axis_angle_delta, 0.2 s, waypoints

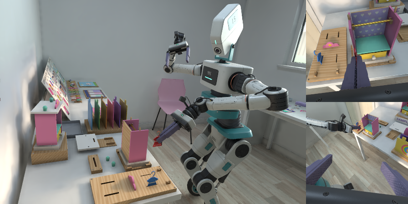R 345 -81 1178, 23 73 -64, 77 -54 -35, 128. L 549 404 879, 78 17 -61, 21 -98 0, 2. Base. Camera 784 1212 1305, -22 -93 -29, -98 20 9

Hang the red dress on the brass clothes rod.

right position: 0.0 0.0 0.0
left position: 3.0 -1.6 0.7; rotation: -0.73 0.07 0.68 0.1; gripper: 0.0
base: 0.0 0.0 0.0
